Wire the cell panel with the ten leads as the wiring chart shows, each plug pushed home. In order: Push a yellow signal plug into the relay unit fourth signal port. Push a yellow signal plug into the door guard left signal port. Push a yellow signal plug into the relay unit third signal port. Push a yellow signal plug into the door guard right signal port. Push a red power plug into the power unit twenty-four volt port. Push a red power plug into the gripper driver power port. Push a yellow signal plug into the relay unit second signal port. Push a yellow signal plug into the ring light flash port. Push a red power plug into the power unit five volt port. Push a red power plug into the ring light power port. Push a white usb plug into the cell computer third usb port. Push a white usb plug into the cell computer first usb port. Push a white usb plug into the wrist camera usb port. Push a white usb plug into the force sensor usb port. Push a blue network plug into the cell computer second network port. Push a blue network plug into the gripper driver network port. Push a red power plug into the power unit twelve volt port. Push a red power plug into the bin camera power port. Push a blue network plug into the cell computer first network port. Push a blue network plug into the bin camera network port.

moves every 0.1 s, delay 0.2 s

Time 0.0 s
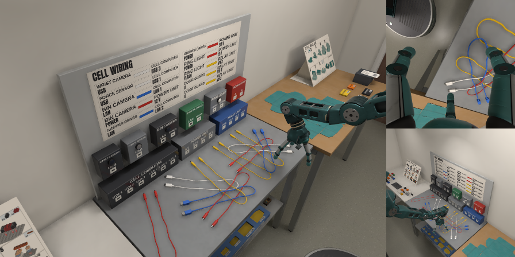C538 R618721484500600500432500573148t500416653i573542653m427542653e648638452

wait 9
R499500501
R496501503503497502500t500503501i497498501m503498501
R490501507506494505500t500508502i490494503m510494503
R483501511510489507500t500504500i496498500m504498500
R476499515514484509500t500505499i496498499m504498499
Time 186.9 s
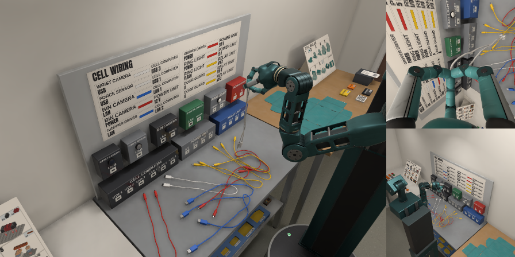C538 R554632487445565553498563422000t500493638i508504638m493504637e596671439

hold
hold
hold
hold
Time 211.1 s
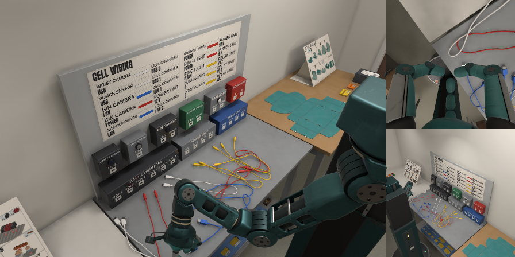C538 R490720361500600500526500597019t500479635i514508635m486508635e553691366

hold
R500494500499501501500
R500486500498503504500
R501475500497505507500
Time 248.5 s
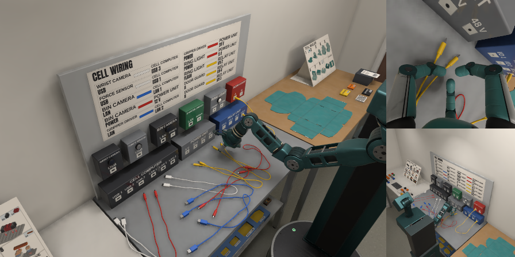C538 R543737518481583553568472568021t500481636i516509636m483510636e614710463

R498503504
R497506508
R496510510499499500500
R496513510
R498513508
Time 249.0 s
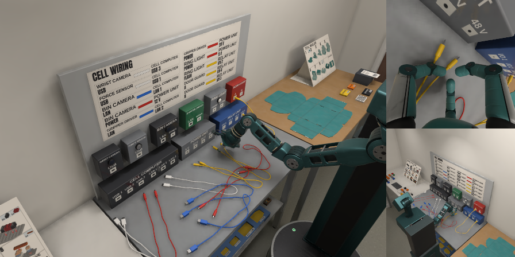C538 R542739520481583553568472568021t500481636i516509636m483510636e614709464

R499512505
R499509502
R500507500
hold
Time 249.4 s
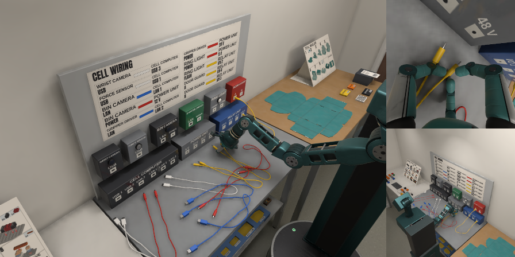C538 R541744523481583552567473569021t500482636i516509636m483510636e614708466

R500505500t500498501
Rt500501501i498499500m502499500
Rt500503501i496498500m504498500
Rm504497500
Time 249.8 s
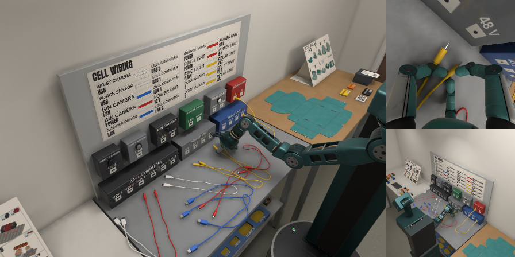C538 R541745523480583552567473569020t500483635i516509636m483510636e614708466

Rt500503501i496498500m504497500
R501504501501500499500t500503501i496498500m504497500
Rt500503501i496498500m504497500
R501503500t500501501i496498500m502499500
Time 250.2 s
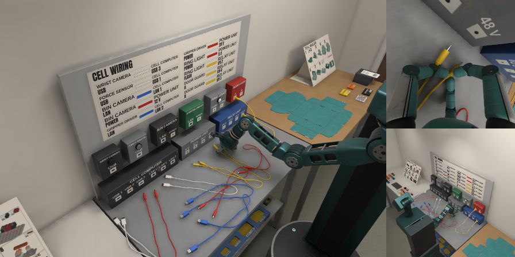C538 R541745523480583552567473569010t500487635i512507636m488507637e614708466

Rt500498500i496498500m500500499
Rt500498500i498499500
Rt500503498i496498497m506496495
hold
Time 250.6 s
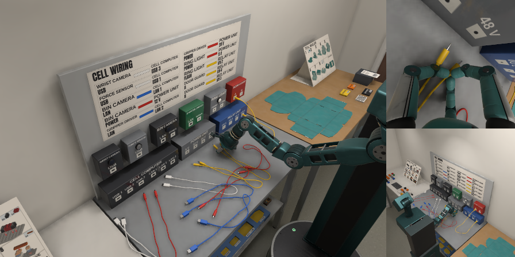C538 R541745524480583552567473569007t500488636i509505636m489507637e614708466

hold
Rt500504498i498499498m507496496
R501499500t500505498i498499498m508496495
R501494500i497498499m508495495
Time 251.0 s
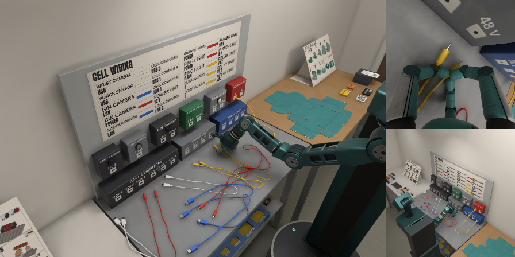C538 R541745524480583553567472569004t500488636i506503634m489506637e614708466

R502488499t500506497i497498499m509495494
R502483497i497498498m510494493
R503482496
R503484496
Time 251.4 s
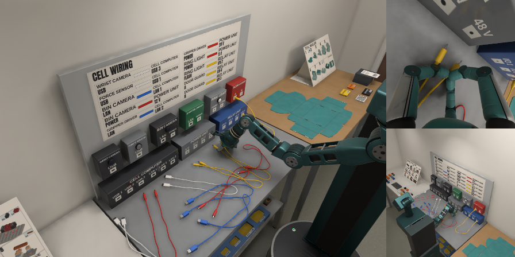C538 R542742523481583552567472569003t500488636i504502633m489506638e614708466

R502490498
hold
hold
hold
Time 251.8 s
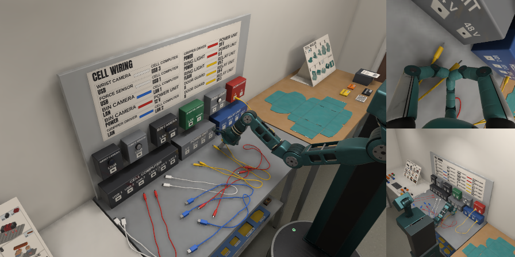C538 R542736522481583552567472569003t500488636i504502633m489506638e614707466

R500505501
R499510501
R498514502
R497516503
R498514503
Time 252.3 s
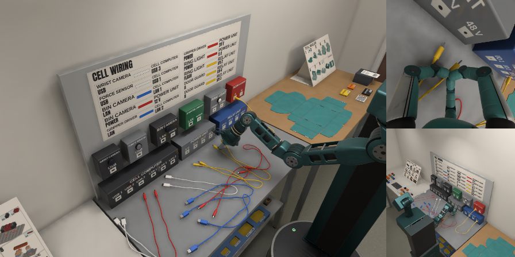C538 R542738522481583552567472569003t500488636i504502633m489506638e614708466

R499510501t500505497i498499498m507496494
Rt500502499i499500499m503498498
R500501500t500499500i501500500m499500500
Rt500498500i501501500m499501500
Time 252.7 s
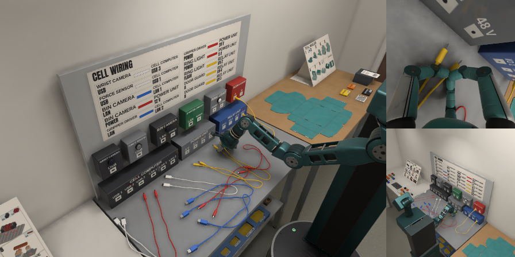C538 R541744523481583552567472569003t500488636i504502633m489506638e614708466

R500500500t500497500i502501500m498501500
Rt500497500i505503501m498501500
Ri506503502m499501499
Rt500499500i505503502
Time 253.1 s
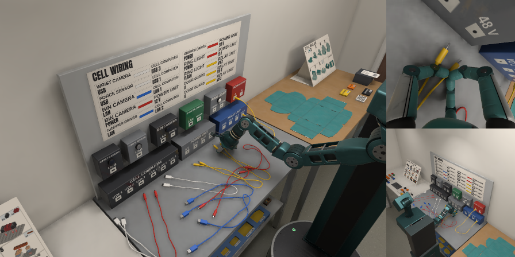C538 R541744524481583552567472569005t500487636i505503633m488507638e614708466

Rt500498500i505503502m498501499
Rt500495500i506503501m496502499
Rt500494500i505503501m497502500
hold
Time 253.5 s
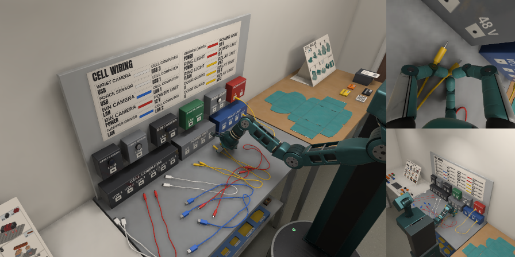C538 R541744523481583552567472569012t500485636i511506635m487508637e614708466

R500499500t500497501
R500495499
R500490498
R502486493t500501500
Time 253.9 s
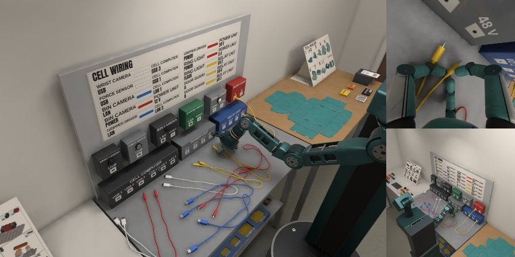C538 R541744523481583552567472569021t500480636i516509636m484509637e614708466

R504483488t500502500
R505487488
R503493492
R501498496t500501500
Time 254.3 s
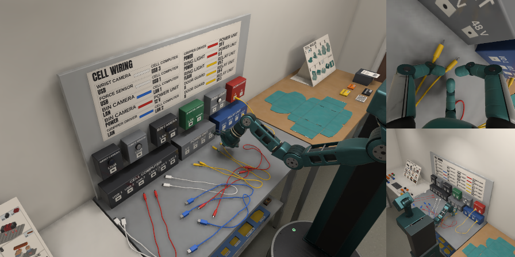C538 R542739521481583552567472569021t500480637i516509636m484509637e614709465

R500499499
hold
hold
R501500500500497500500
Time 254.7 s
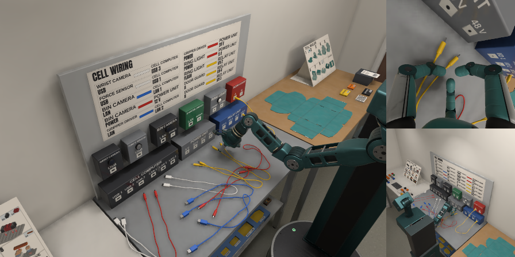C538 R543737518481583552567472569020t500481637i516509636m484509637e614710464

R501500501500494500500
R501501502500490500500
R501500502499487500500
R501500501499489500500
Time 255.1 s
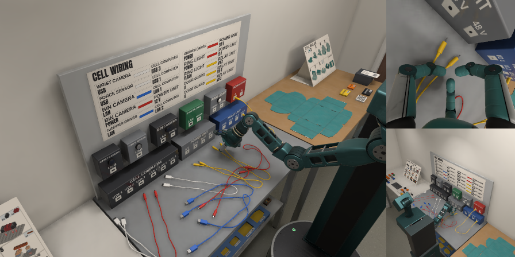C538 R543737518478583551563472573020t500481637i516509636m484509637e615710464

R500500501500493500500
hold
R500500500500499500500
hold
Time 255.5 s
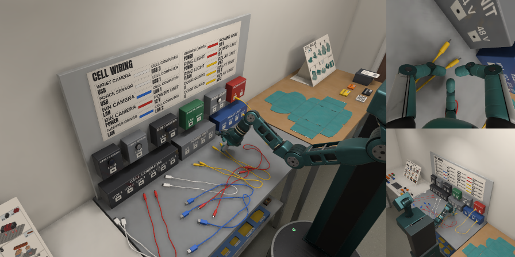C538 R543737519471583547552472581020t500481637i516509636m484509637e616709467

hold
R498503503
R496507507
R495511510
R494512510500499500500
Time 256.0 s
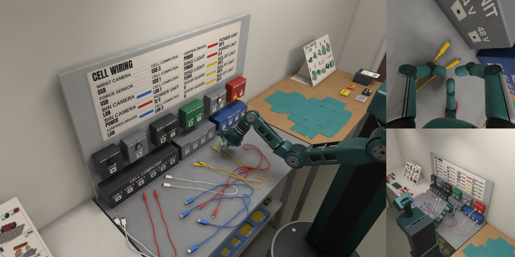C538 R543737519470583547551472581020t500481637i516509636m484509637e616709467

R495512507
R498512503
R499510501
R500507500
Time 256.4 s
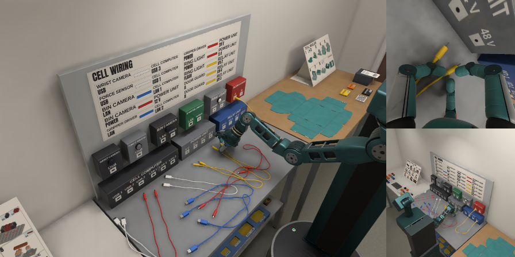C538 R540743523470583547551472582020t500481637i516509636m484509637e615706469

R500505500
hold
hold
Rt500502501i498499500m503499500
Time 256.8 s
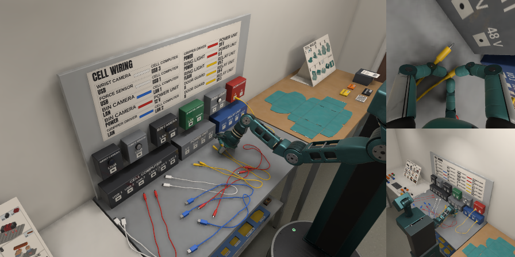C538 R540745524470583547551473582020t500482636i516509636m484509637e615706469

Rt500504501i496498500m504497500
Rt500504501
Rt500505500i496498500m505497500
Rt500504500i496498500m505497500
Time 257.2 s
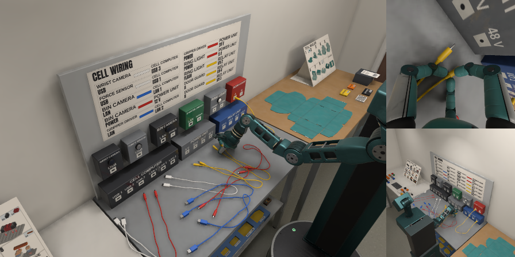C538 R540745523470583546551473582014t500485636i514508636m487508637e615706469

Rt500504500i496498500m505497500
Rt500502500i496498500m502499499
Rt500505497i494497496m507496495
R501503501t500510493i488493491m514492489
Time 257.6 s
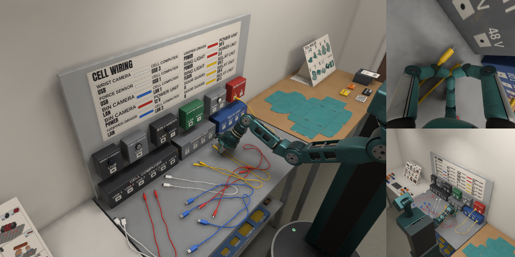C538 R540745523470583546551473582006t500488637i510506637m490506638e615706469

Rt500514489i484491486m519489483
Rt500513490i487493490
hold
Rt500513490
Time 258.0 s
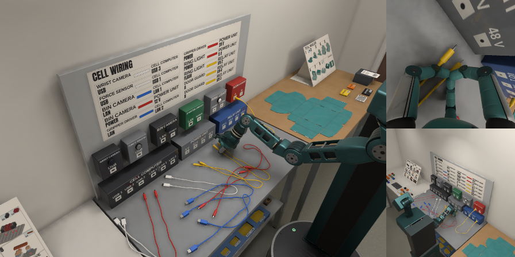C538 R540745524470583547551473582001t500490636i505503633m491505637e615706469

hold
R501502501
R501498501
R501493500t500513490i488493490
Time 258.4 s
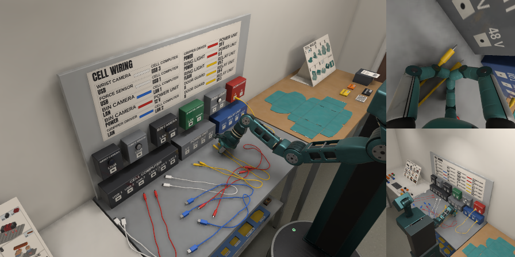C538 R540745524470583547551473582001t500490636i505503633m491505637e615706469

R502488499t500512492i490494492m516491486
R503484498t500510493i492495494m514492489
R503482497
R503483496
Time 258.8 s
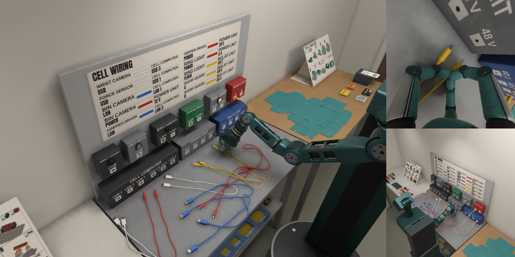C538 R541742523470583547551472582001t500490637i505503633m491505637e615706469

R502490497
hold
hold
R506496497
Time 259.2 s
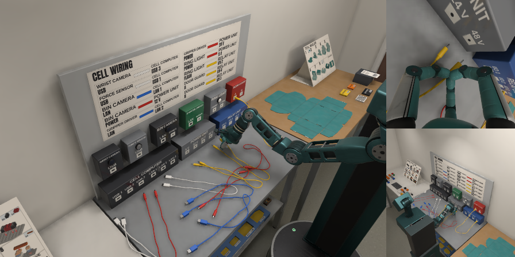C538 R542736522470583547551472582001t500490637i505503634m491505638e615706469

R514490492501500499500
R525483485502499498500
R533477480503498498500t500511492i491495493m515491487
R539475478506500503500t500512491i489494492m516490486
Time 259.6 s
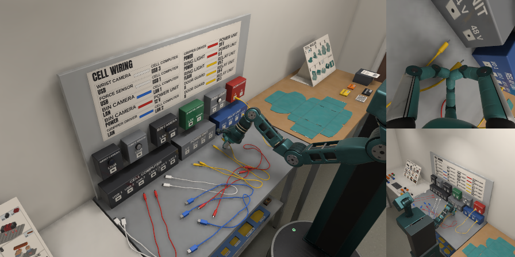C538 R546733520471583547550471582001t500490637i505503634m491505638e616708468

R541475478508503508500t500514489i488493489m518489483
R546476482510504512500i487493489
R551477489512503515500m519489483
R554482503513502511500
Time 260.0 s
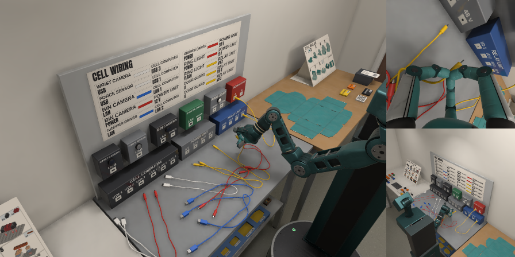C538 R563722511465575556554467578000t500490637i505503634m491505638e624718463

R553488519514502505500
R546496534515502498500
R539503543515502491500
R526511549512500485500
